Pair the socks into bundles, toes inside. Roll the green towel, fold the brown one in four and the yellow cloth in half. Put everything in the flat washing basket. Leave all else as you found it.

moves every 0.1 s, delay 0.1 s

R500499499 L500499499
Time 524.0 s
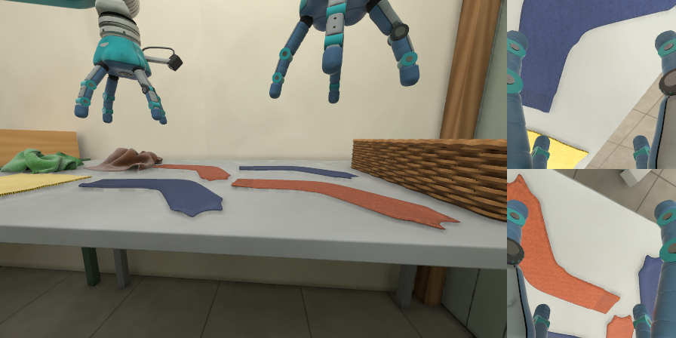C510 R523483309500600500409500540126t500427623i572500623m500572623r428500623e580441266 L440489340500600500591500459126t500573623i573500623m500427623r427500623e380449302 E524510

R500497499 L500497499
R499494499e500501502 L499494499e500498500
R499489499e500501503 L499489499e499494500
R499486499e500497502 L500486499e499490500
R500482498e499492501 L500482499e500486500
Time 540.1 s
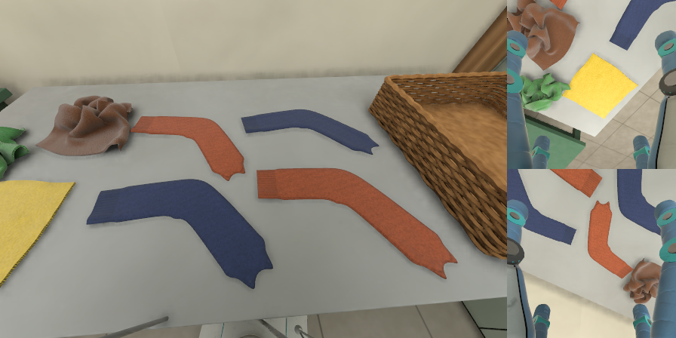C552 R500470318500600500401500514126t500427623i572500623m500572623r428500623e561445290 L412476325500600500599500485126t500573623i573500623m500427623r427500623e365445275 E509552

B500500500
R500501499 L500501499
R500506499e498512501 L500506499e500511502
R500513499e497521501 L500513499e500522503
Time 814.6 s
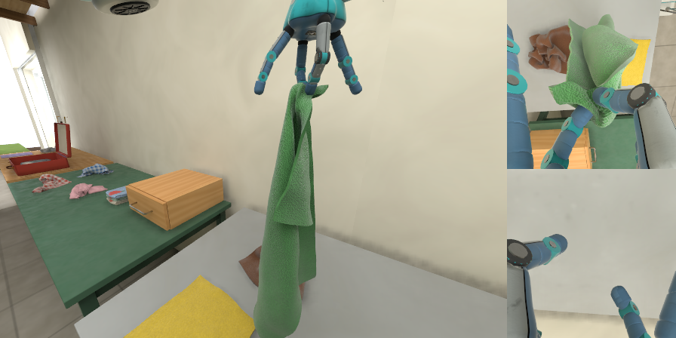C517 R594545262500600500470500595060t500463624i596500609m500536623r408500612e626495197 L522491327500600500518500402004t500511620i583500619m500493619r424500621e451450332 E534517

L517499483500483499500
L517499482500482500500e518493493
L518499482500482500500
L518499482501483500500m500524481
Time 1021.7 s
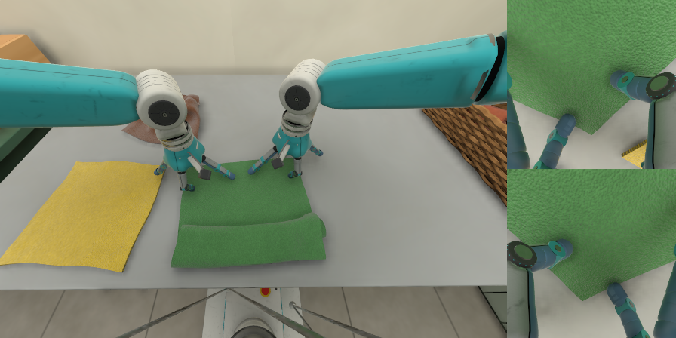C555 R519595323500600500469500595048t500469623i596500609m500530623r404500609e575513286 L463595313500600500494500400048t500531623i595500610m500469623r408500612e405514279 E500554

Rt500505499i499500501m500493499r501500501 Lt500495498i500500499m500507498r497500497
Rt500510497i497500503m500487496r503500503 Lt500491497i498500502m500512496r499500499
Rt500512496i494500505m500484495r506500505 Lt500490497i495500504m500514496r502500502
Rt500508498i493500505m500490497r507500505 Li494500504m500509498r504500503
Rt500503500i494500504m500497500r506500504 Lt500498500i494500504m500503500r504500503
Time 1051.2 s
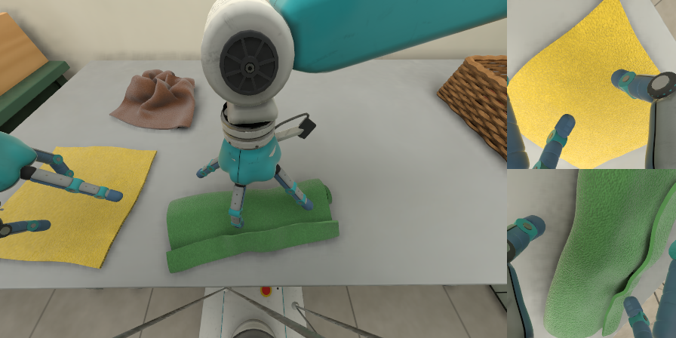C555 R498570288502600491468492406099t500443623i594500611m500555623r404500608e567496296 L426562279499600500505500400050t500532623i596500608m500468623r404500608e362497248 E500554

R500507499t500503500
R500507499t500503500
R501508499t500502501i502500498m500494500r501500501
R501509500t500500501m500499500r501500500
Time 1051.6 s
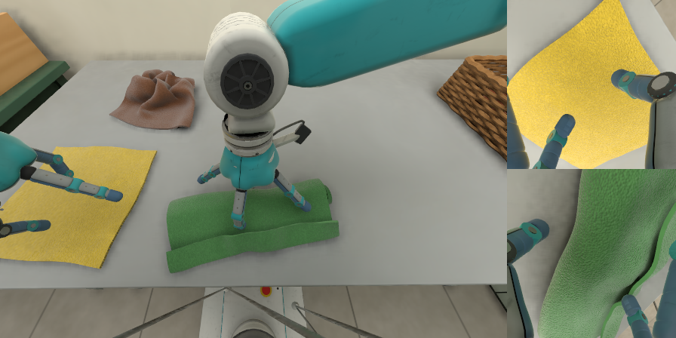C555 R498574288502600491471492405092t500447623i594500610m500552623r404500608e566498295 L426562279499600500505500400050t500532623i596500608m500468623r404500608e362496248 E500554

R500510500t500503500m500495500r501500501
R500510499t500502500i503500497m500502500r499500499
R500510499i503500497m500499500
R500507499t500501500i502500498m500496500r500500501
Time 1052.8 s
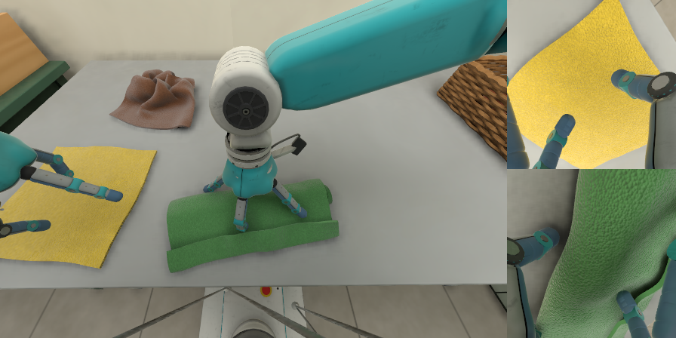C555 R498580288502599488471490405074t500457623i593500611m500544623r408500612e565501293 L426562280499600500505500400050t500532623i596500608m500468623r404500608e362497248 E500554

Rt500505500
R500500500499501499500t500505500m500495500
Rt500505500m500493500
Rt500505500m500489500
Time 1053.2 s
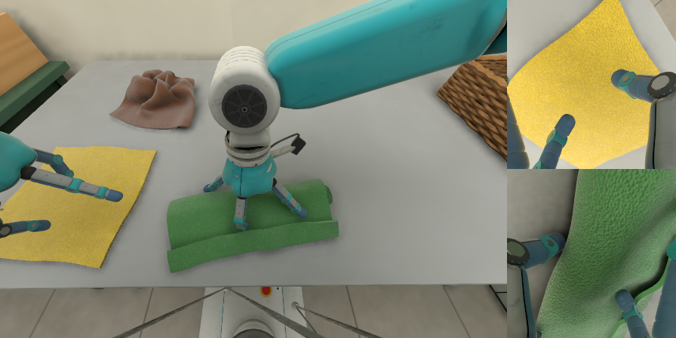C555 R498580288503599487470488405067t500462623i593500611m500543623r408500612e564501293 L426562280499600500505500400050t500532623i596500608m500468623r404500608e362497248 E500554

R501500500500500500500t500505499i503500497m500493499
Rt500516495i501500499m500478494r498500499
R501500500500500500500t500525490i498500501m500465486r501500501
Rt500525489i496500503m500464484r504500503
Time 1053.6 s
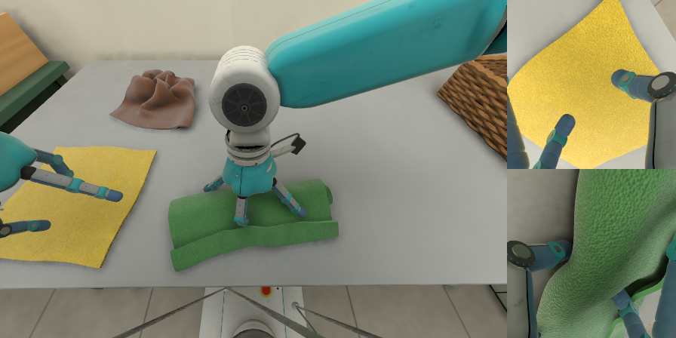C555 R498580288502599486470488405032t500479619i591500613m500524619r407500612e565501293 L426562280499600500505500400050t500532623i596500608m500468623r404500608e362497248 E500554

R500500500499500499500t500519492i496500503m500473487r506500504
Rt500513496i497500502m500484493r506500504
Rm500484493r506500504
R500499499499500500500t500512495i499500500r506500504
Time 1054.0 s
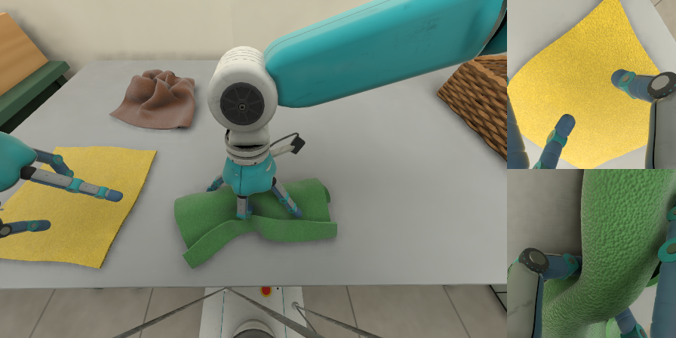C555 R498580288503599485470487405013t500487619i584500618m500514617r414500616e564501293 L426562280499600500505500400050t500532623i596500608m500468623r404500608e362496248 E500554

Rt500512495m500485494r506500503
Rt500510497i501500499m500488496r505500503
R501501500499500500500m500488496r504500502
R501501499t500515492i503500498m500480489r504500502
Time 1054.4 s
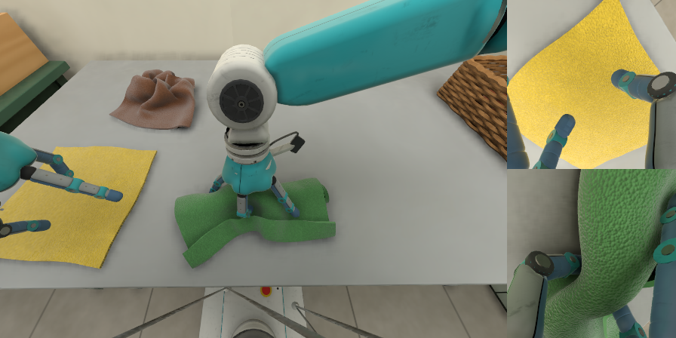C555 R498579288503599484470486405013t500488620i582500620m500514619r419500619e564501293 L426562280499600500505500400050t500532623i596500608m500468623r404500608e362497248 E500554

Rt500515491m500479488
Rr503500501
Rr503500501
hold
Rt500515491r502500501
Rm500478487
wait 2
R501498499501500500500t500514491m500479487
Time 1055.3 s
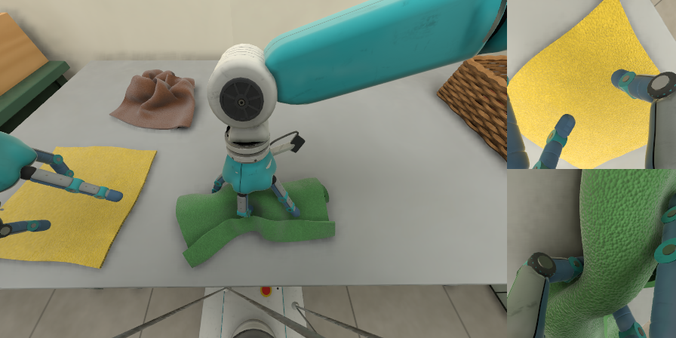C555 R498579288503599484470485406011t500490620i582500619m500514619r424500621e564501293 L426562280499600500505500400050t500532623i596500608m500468623r404500608e362497248 E500554

R501494499502500500500m500479488
R500490499503500500500
R500487499503500501500
R500486499503500501500
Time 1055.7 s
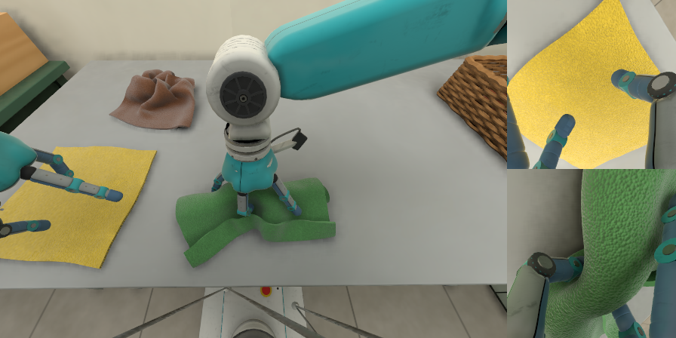C555 R498576288503599487470488405011t500489620i582500619m500514620r424500622e565499294 L426562279499600500505500400050t500532623i596500608m500468623r404500608e362496248 E500554

R500486499t500514491m500480488
R499485499502500500500t500514492e500489505
R499485500503500500500m500481489
R500485500503500500500
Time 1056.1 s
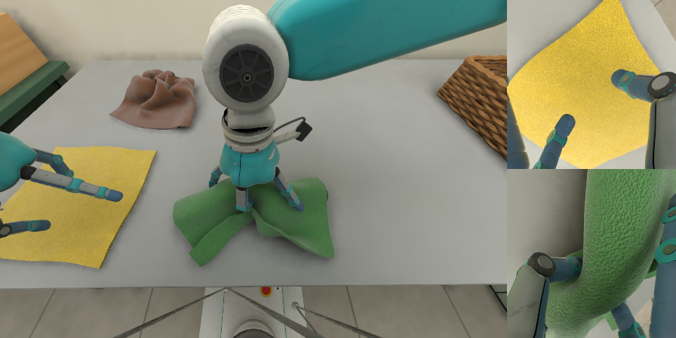C555 R498571288502599490470491405011t500489621i582500619m500514620r425500622e566496296 L426562280499600500505500400050t500532623i596500608m500468623r404500608e362497248 E500554

R501484500502501501500t500514492
R501483500502502501500t500513492m500482490
R501482500502502500500t500513493
R501481501503502500500t500512493m500483491
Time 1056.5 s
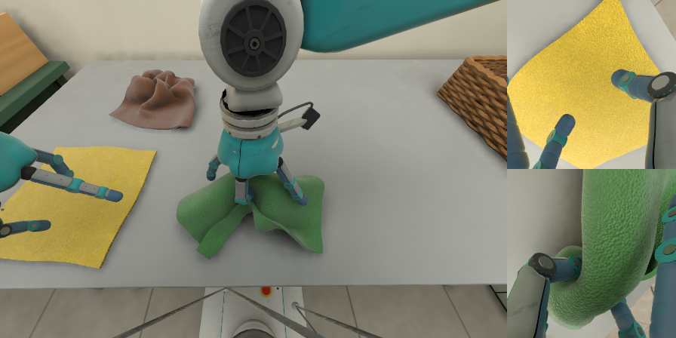C555 R498565288501600494469494405012t500489621i582500619m500514620r425500622e567493297 L426562279499600500505500400050t500532623i596500608m500468623r404500608e362497248 E500554

R502480502m500484491
R503479502502502500500t500512493m500484492
R503479503502502500500t500511494m500485493
R503479503502502500500m500486493
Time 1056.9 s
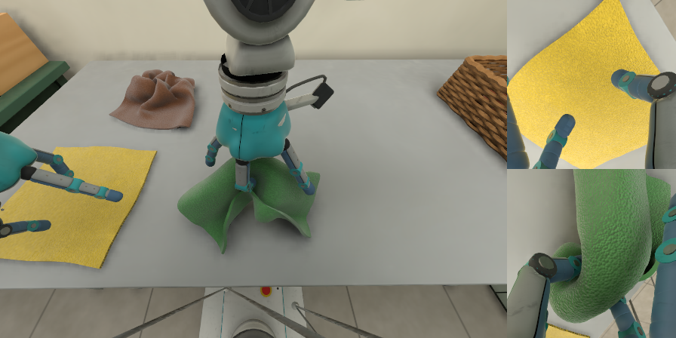C555 R499555290501600498466498406012t500489622i583500619m500514621r425500622e569487299 L426562279499600500505500400050t500532623i596500608m500468623r404500608e362497248 E500554

R503479503502502500500t500510494
R502485501502501500500t500510495m500487494
R501493500t500509495m500488494
Rm500489495
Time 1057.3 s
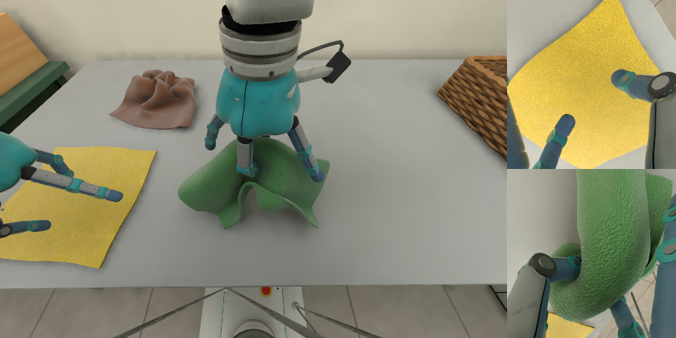C555 R500550291501600500464500407013t500488622i583500619m500514621r425500622e571483300 L426562279499600500505500400050t500532623i596500608m500468623r404500608e362497248 E500554

Rt500509496
Rt500508496m500490496
Rm500491496
hold
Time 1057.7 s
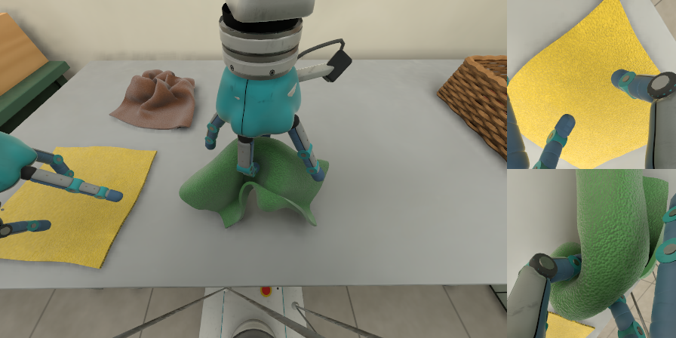C555 R500550291501600500464500407013t500488622i583500619m500515622r425500622e571483300 L426562279499600500505500400050t500532623i596500608m500468623r404500608e362497248 E500554

Rt500507496m500492496
Rt500506497m500493497
hold
Rm500493497
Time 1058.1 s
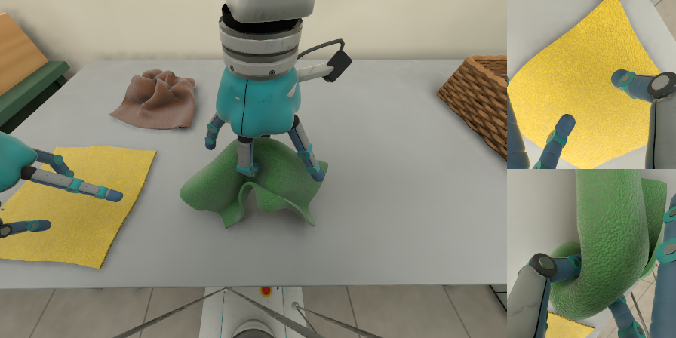C555 R500550291501600500464500407014t500488623i583500619m500515622r425500622e571483300 L426562279499600500505500400050t500532623i596500608m500468623r404500608e362497248 E500554

Rm500494497r499500500
Rt500506497
Ri503500498r498500499
hold
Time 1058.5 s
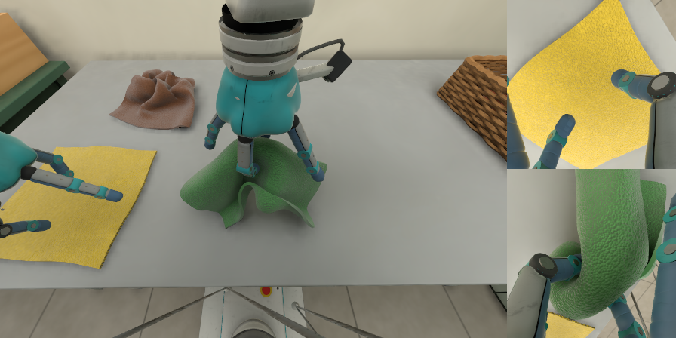C555 R500550291501600500464500407014t500488623i583500619m500516622r423500622e571483300 L426562279499600500505500400050t500532623i596500608m500468623r404500608e362497248 E500554

Rm500493497
Ri501500499r501500500
Rm500492497
hold
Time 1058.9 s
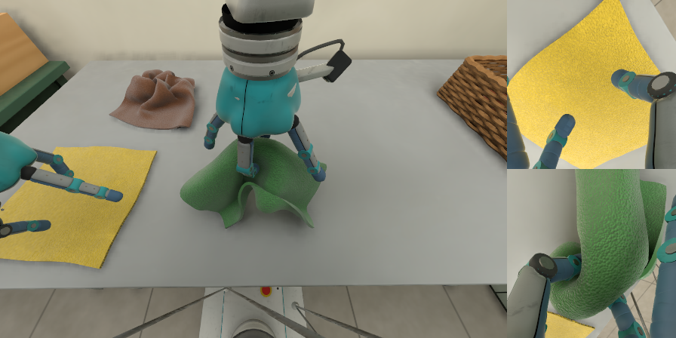C555 R500550291501600500464500407014t500488623i583500618m500516622r423500621e571483300 L426562279499600500505500400050t500532623i596500608m500468623r404500608e362497248 E500554

hold
Rm500493497
hold
Rm500494497r499500500
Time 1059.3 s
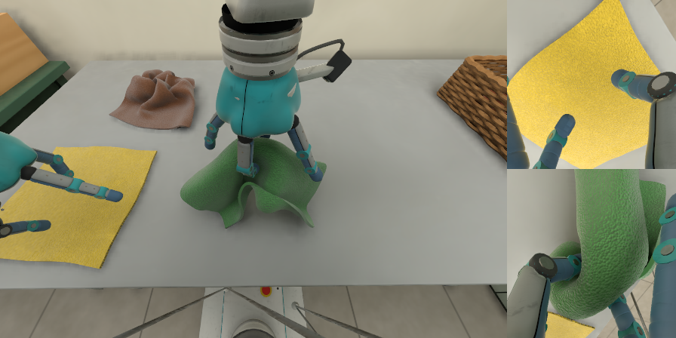C555 R500550291501600500464500407014t500488623i581500620m500515622r424500621e571483300 L426562279499600500505500400050t500532623i596500608m500468623r404500608e362497248 E500554

Rt500505498i505500497
R501496500500501500500r498500499
R506487501500504501500
R511477503500506501500
